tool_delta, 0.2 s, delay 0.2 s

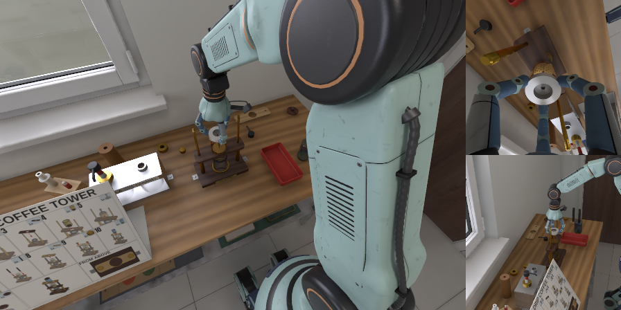R -50 492 440, -1 100 0, -59 0 -80, 51, tips 0 -34 146, 28 17 146, -29 17 146. Base. Camera 713, 0 81 58, 100 0 0

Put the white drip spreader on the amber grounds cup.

R500500509500500500485t500508498i488495496m513493496 B500500500
